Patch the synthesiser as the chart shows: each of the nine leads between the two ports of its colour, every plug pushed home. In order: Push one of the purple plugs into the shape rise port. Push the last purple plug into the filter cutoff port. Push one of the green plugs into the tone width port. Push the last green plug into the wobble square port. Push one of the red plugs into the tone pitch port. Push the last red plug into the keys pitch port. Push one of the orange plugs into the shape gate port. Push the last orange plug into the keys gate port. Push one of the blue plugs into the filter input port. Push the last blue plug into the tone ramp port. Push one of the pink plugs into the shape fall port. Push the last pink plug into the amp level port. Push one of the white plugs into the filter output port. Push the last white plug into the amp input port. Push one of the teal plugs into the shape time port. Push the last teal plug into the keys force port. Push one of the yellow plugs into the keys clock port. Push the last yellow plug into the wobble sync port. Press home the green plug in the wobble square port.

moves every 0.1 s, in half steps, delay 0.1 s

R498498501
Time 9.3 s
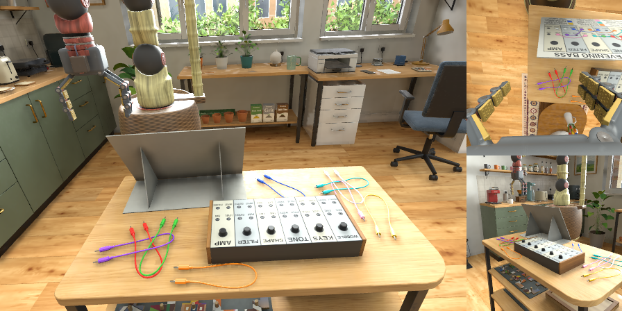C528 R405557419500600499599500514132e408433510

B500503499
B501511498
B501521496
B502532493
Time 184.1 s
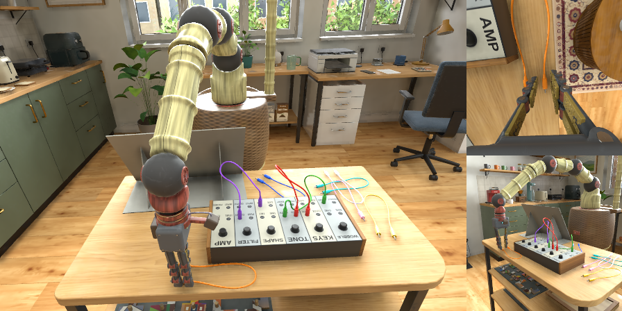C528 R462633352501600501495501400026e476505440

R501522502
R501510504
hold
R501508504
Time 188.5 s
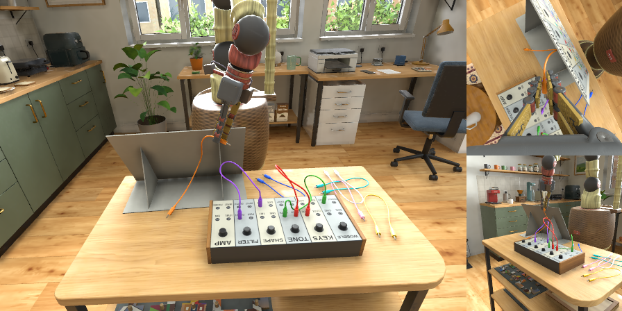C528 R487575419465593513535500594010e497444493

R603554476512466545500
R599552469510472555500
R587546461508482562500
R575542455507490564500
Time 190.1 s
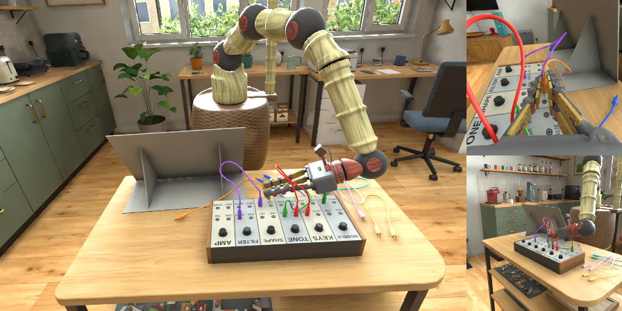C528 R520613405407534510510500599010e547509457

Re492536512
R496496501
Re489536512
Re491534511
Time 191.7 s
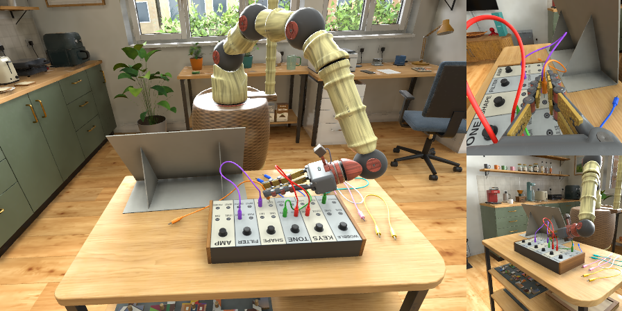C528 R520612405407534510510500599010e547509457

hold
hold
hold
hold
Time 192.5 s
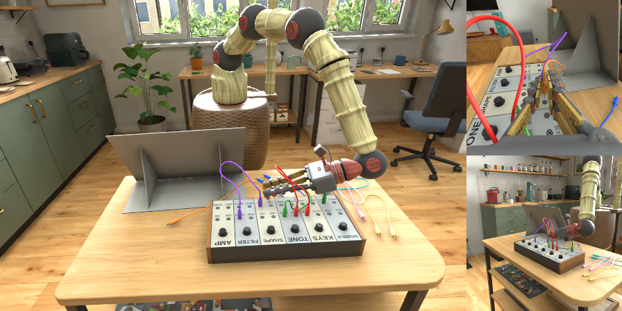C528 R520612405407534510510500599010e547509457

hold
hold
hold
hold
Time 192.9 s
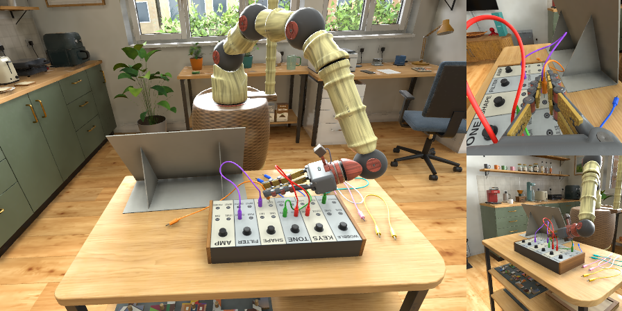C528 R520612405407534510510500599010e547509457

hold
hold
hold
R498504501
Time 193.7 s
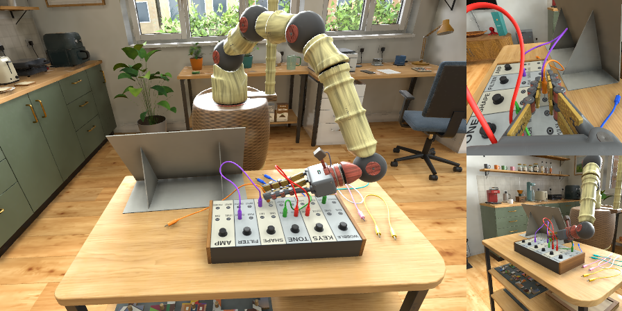C528 R520615404407535510510500599010e547511456

R497500503
hold
hold
hold
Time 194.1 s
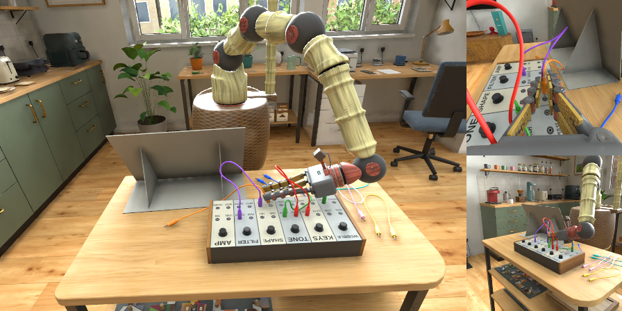C528 R520616404407535510510500599010e547512456

R498500501
R501500502
R501502502
R501504502
R501506502500500500500
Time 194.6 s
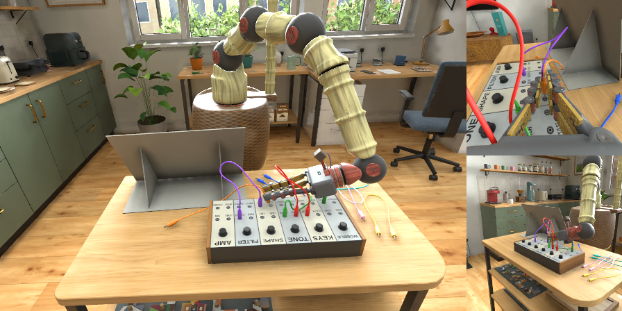C528 R520616404406534510510500599010e547512456

R503508500
R504508502499500496500
R504508502498500488500
R504506502496500477500
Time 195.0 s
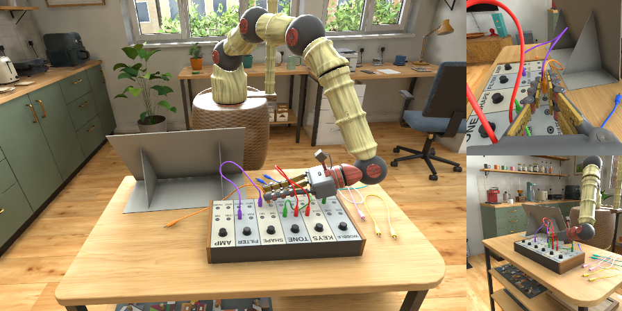C528 R520616404406533510511500599011e548513456

R504506502496500467500
R504502502496500461500
R503496500496500461500
R503496500495500463500
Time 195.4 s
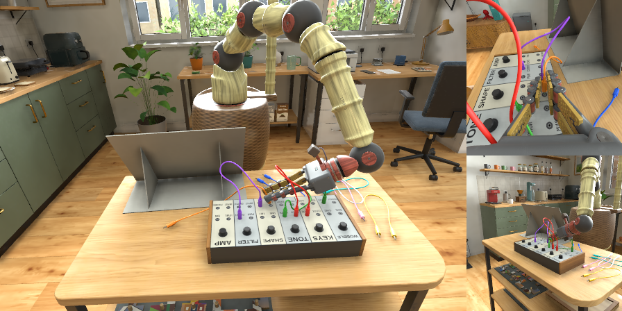C528 R520617404414551509510500599011e544502458

R503498500496500464500
R503498500496502464500
R503498500496502464500
R501498502496500464500
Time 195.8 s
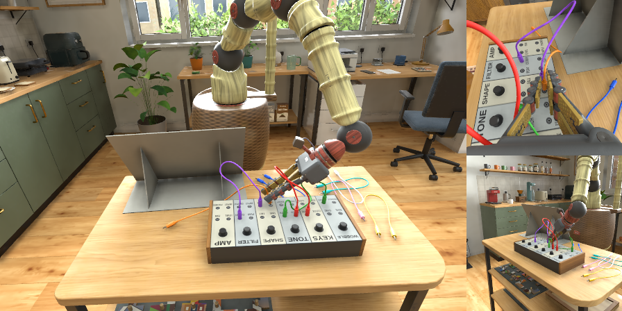C528 R521616404430571508510500599011e536489461

R501496502496500464500
R500496503496500464500
R500496503496500464500
R500496503496500477500
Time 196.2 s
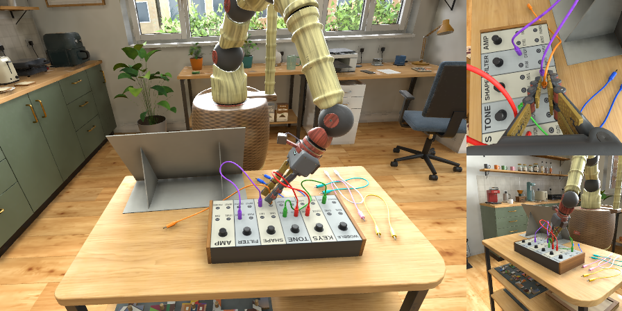C528 R520616404449586506510500599011e527478464

hold
R501496502500500497500
hold
hold
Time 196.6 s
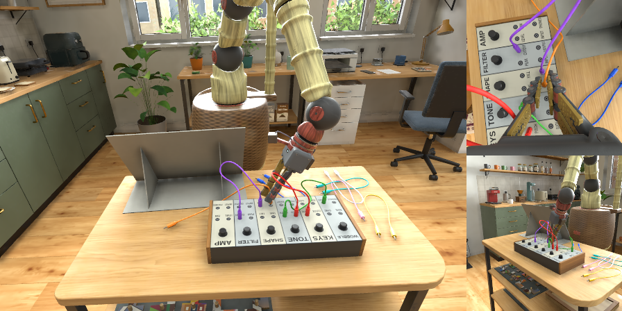C528 R520616404457590504510500599011e523475466

hold
hold
hold
R501498502499502498490
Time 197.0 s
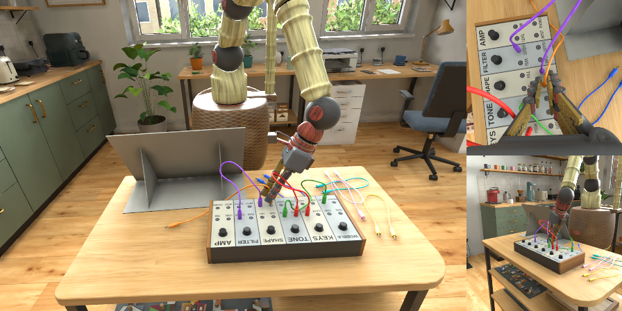C528 R520616404457590504510500599011e523474466

R501502502500502500500
R503506503501500504500
R501512504
R500514503500500503500
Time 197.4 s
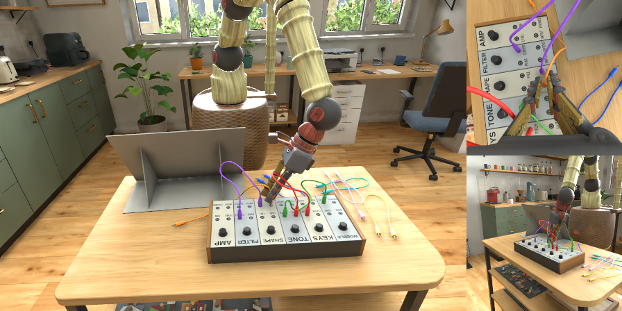C528 R520616404456590505511500599011e524475465

R498510504501500502500
R498512504501500502500
R498514504501500502500
R498516504501500502500
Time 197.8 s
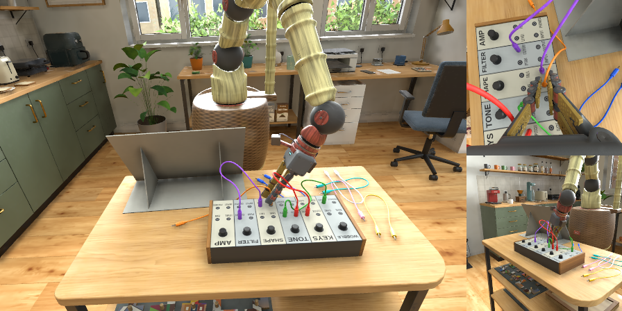C528 R521617404454589505511500599010e525477464

R498512504500500503500
R498512504500500503500
R498514504
hold
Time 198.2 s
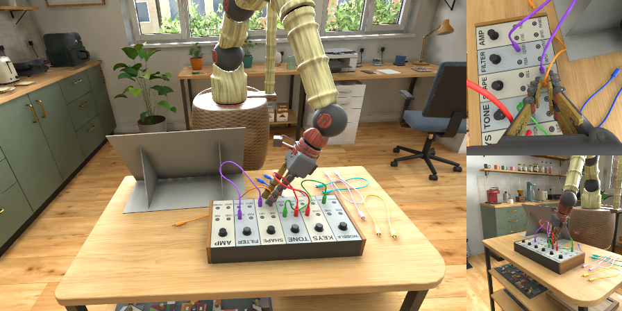C528 R521618404451587505511500599010e527479464

hold
R497504505500500500515
R497496505
R495494507
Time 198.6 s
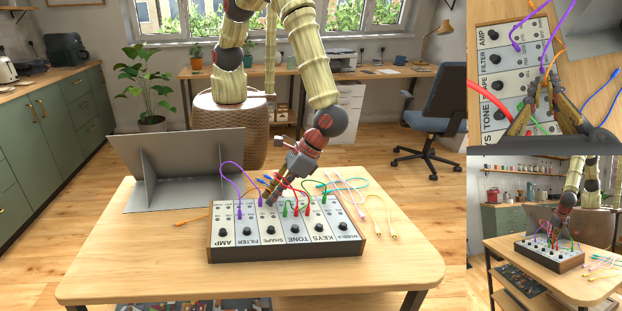C528 R521618404451587505511500599010e527479463

hold
hold
R497492503
R500484500
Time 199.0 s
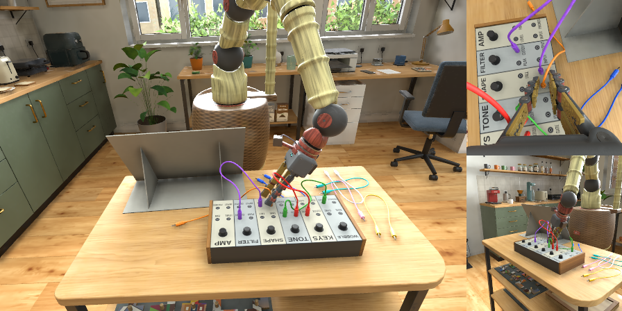C528 R520618405451587505511500599024e526478464

R503474500
R506462500
R506454500
R504466502
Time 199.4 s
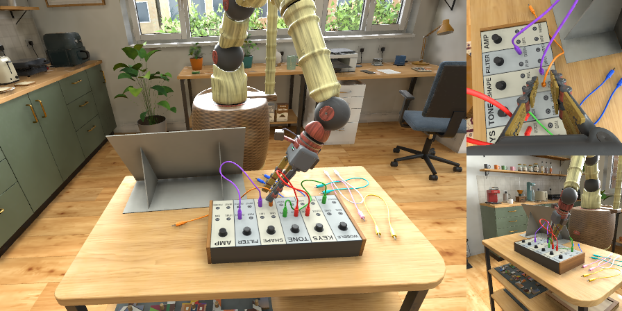C528 R521613404451587505510500599026e526476466

hold
hold
hold
hold
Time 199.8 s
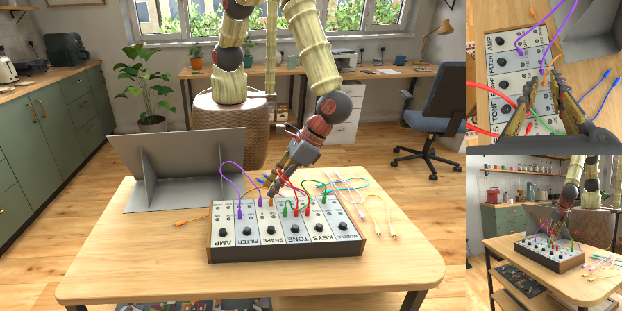C528 R522610404451587505511500599026e526473467

hold
R504480502
R510462499
R517436499499500498500
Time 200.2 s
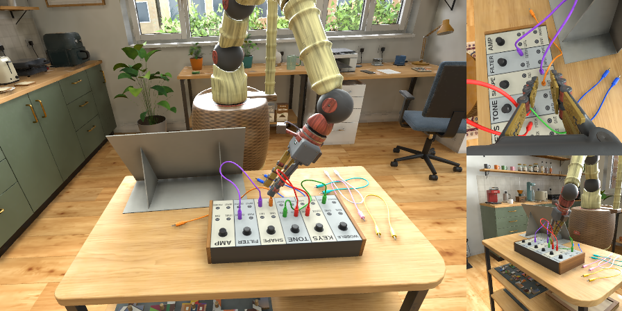C528 R523608404451587505511500599026e526473468

R518416500500502497500
R510398499500506497500
R499392498502510499500
R483390499500518497500
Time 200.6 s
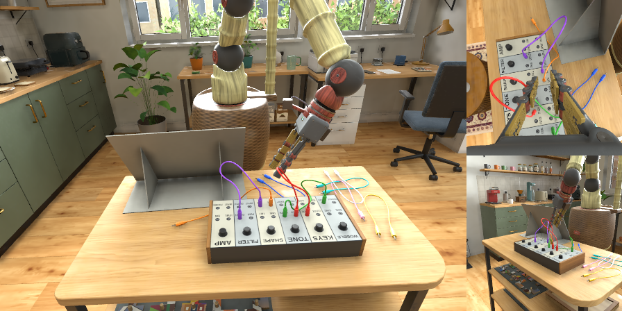C528 R526590404452588506513500599026e524464473

R466396500499528496500
R440416501498546491500
R416442500497564487500
R401476500494578487500
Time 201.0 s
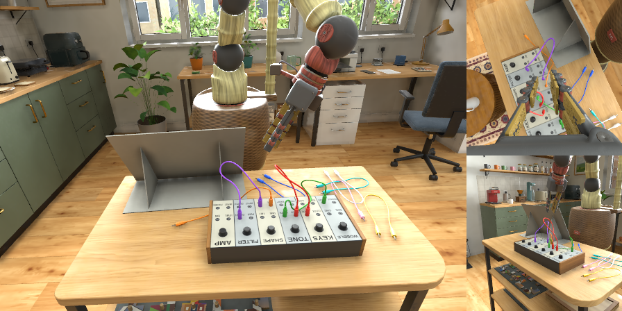C528 R517571403460590516538501593026e516455478

R398502500492582488500
R400524503490582488500
R402538504487580490500
R405548505485578494500
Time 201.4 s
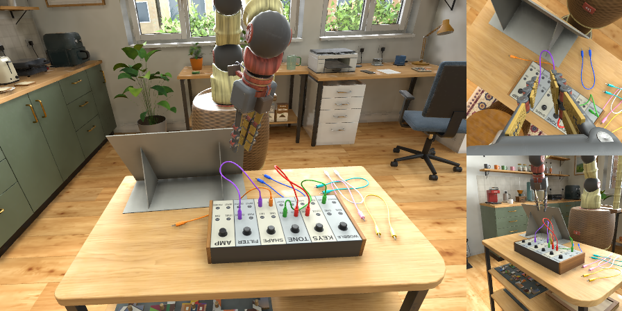C528 R496573403483595527583499556026e501454475

R407554505486576496500
R409558504485576497500
R410558502484576500500
R410558502484576503500
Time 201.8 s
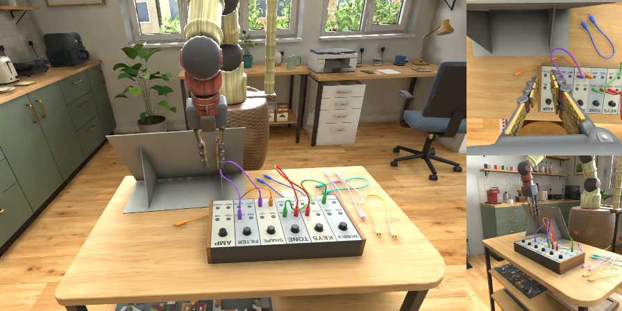C528 R477586403501598522600499502026e486457474

R412558504484574506500
R413560503484574509500
R415558501485574510500
R419556500486572512500
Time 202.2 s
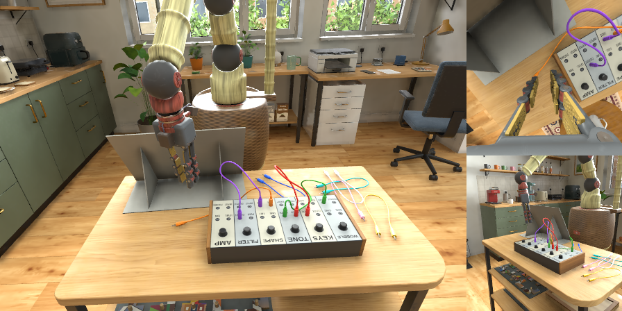C528 R458599403506599509586499449026e475460474

R426550499489564512500
R443538501492548509500
R463524500494532508500
R484510500497516505500
